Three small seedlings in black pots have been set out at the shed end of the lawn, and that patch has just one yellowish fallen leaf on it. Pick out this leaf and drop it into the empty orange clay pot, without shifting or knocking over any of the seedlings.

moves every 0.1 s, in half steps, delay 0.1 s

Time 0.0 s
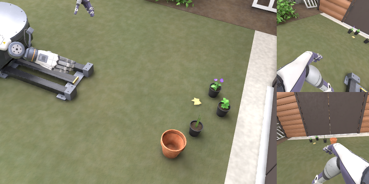C548 R429732502549568555583482447096t515488623i521606624m504606625r487607622l472604602e318659495 L434753638510568427414470460096t515512623i521394624m504394625r487393622l472396602e340668669

hold
B503500497
B509500491
B519500481
B529501471
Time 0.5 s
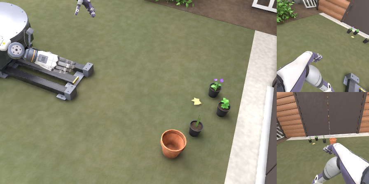C548 R430732499550568554582482446096t515488623i521606624m504606625r487607622l472604602e319659495 L437753635509568427413470461096t515512623i521394624m504394625r487393622l472396602e342668668

B538502461
B546502454
B554504446
B561508440
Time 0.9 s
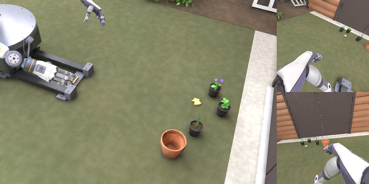C548 R434732475557568546574482435096t515488623i521606624m504606625r487607622l472604602e323659485 L459753608499568427408470474096t515512623i521394624m504394625r487393622l472396602e371668653

B565511436
B568514433
B569518430
B568522431
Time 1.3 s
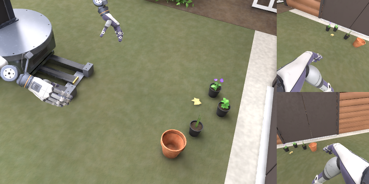C548 R437733448564568536562482424096t515488623i521606624m504606625r487607622l472604602e329659477 L484753575486568428405470489096t515512623i521394624m504394625r487393622l472396602e400668637

B567525431
B562527434
B556527438
B549527444
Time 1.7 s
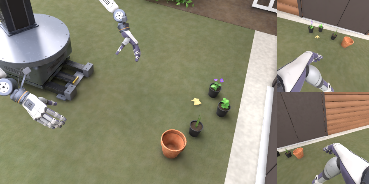C548 R437733421570568523546482413096t515488623i521606624m504606625r487607622l472604602e336659470 L508753536472568432405470508096t515512623i521394624m504394625r487393622l472396602e438668613

B542526451
B534523458
B527520466
B517513475
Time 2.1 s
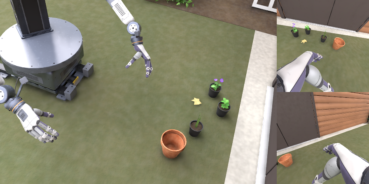C548 R434733405572568512533482407096t515488623i521606624m504606625r487607622l472604602e343659468 L522753508463568437407470522096t515512623i521394624m504394625r487393622l472396602e467668591

B507505485
hold
hold
hold
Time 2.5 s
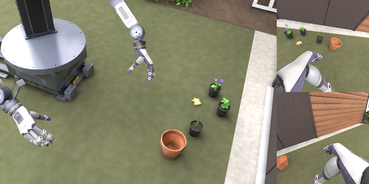C548 R432732403573568510530482406096t515488623i521606624m504606625r487607622l472604602e343659468 L523753504461568438408470525096t515512623i521394624m504394625r487393622l472396602e470668588

hold
hold
hold
hold
hold
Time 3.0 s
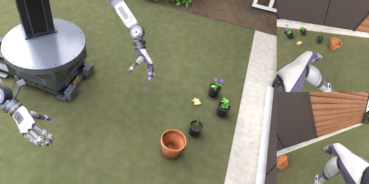C548 R432732403573568510530482406096t515488623i521606624m504606625r487607622l472604602e343659468 L523753504461568438408470525096t515512623i521394624m504394625r487393622l472396602e470668588

hold
Re489508497 Le497508509
hold
Re480512494 Le496516513
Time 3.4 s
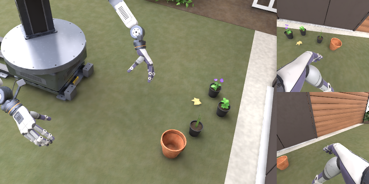C548 R432732402573568510530482406096t515488623i521606624m504606625r487607622l472604602e341660468 L523753504461568438408470525096t515512623i521394624m504394625r487393622l472396602e470669589

R500496500e480512494 Le496516513
Re477514492 L500500500e494520514
Re479512490 Le494520514
Re479514490 L500498500e494522514
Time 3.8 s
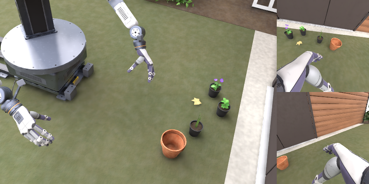C548 R432732403573568510530482406096t515488623i521606624m504606625r487607622l472604602e338662467 L523753504461568438408470524096t515512623i521394624m504394625r487393622l472396602e469672590

Re477516489 Le493526516
Re476516487 Le493528516
Re476516485 Le492530514
Re476516485 Le492532514
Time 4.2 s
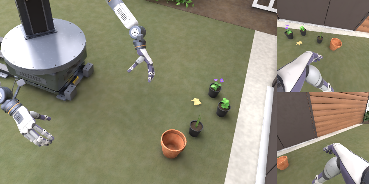C548 R432732402573568510530482406096t515488623i521606624m504606625r487607622l472604602e334665465 L523753504461568438408470524096t515512623i521394624m504394625r487393622l472396602e468677593

Re476518485 Le492532514
Re476518482 Le493534516
Re477516480 Le493536516
Re476516479 Le494538514
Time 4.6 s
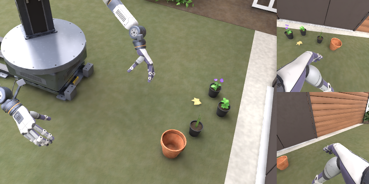C548 R432732403573568510530482406096t515488623i521606624m504606625r487607622l472604602e329669462 L523753504461568438408470524096t515512623i521394624m504394625r487393622l472396602e466683596

Re477516478 Le494540514
Re477516478 Le494542514
Re479516479 Le496542513
Re481516479 Le496540513
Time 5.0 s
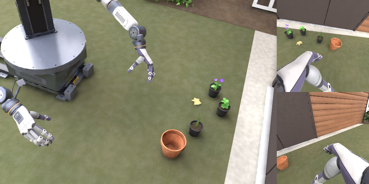C548 R432732403573568510530482406096t515488623i521606624m504606625r487607622l472604602e325672458 L523753503461568438408470524096t515512623i521394624m504394625r487393622l472396602e465691599

Re483514480 Le499540513
Re483514480 Le500540511
R501498499e484514479 Le500542511
Re484514479 Le501542510
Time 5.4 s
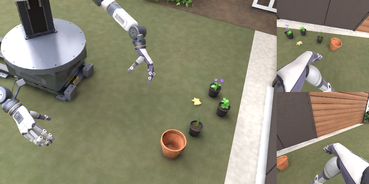C548 R432732402573568510530482406096t515488623i521606624m504606625r487607622l472604602e321675454 L523753504461568438408470524096t515512623i521394624m504394625r487393622l472396602e464699601

Re486512480 Le501542510
Re487512482 Le503542508
Re486512483 Le506540508
Re487514485 Le506540508
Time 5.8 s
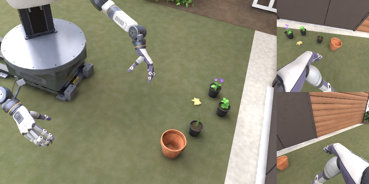C548 R432732402573568510530482406096t515488623i521606624m504606625r487607622l472604602e318678450 L523753504461568438408470524096t515512623i521394624m504394625r487393622l472396602e465707603

R500500500e489512486 Le507540507
Re490512485 Le507540507
Re489512486 Le509540506
R500500500e490514487 Le509540506
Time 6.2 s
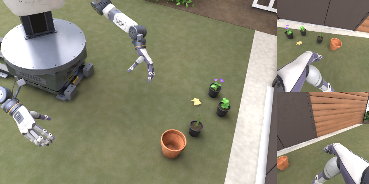C548 R432732402573568510530482406096t515488623i521606624m504606625r487607622l472604602e316680447 L523753504461568438408470524096t515512623i521394624m504394625r487393622l472396602e466715604

Re490512487 Le510540504
Re491512489 Le511540503
Re491512489 Le513540504
Re493514490 Le514540503
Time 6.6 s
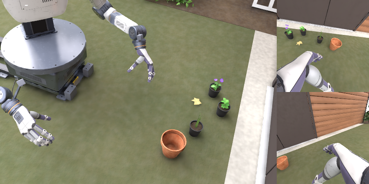C548 R432732402573568510530482406096t515488623i521606624m504606625r487607622l472604602e314683445 L523753504461568438408470524096t515512623i521394624m504394625r487393622l472396602e468723605

Re493514490 Le514540503
Re494514492 Le516540501
Re494514492 Le517540500
R500500500e493514493 Le517540500
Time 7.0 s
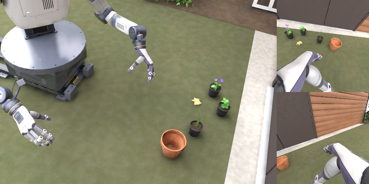C548 R432732402573568510530482406096t515488623i521606624m504606625r487607622l472604602e313686443 L523753504461568438408470524096t515512623i521394624m504394625r487393622l472396602e470731606

Re493516493 Le517540500
Re494516494 Le518540498
Re494516494 Le521538498
Re494514494 Le520536497
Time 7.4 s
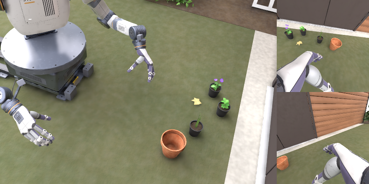C548 R432732402573568510530482406096t515488623i521606624m504606625r487607622l472604602e311689441 L523753504461568438408470524096t515512623i521394624m504394625r487393622l472396602e474739606

Re496512496 L500502500e518532498
R500500500e497512497 Le516526498
R500502500e497512497 Le514524497
Re497510497 Le513522496
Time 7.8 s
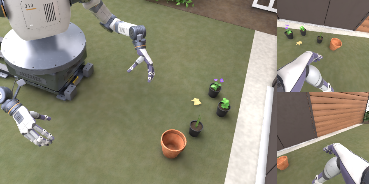C548 R432732402573568510530482406096t515488623i521606624m504606625r487607622l472604602e311692441 L523753504461568438408470524096t515512623i521394624m504394625r487393622l472396602e477746605

Re499508499 Le511520497
Re499508499 Le511516497
R500502500e499508499 Le510514499
Re501508499
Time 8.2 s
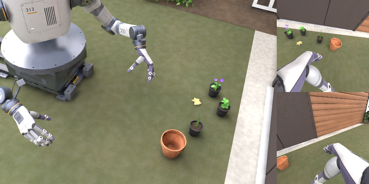C548 R432732402573568510530482406096t515488623i521606624m504606625r487607622l472604602e310694440 L523753504461568438408470525096t515512623i521394624m504394625r487393622l472396602e480750604

hold
Re500504500 Le504508499
L500502500
hold
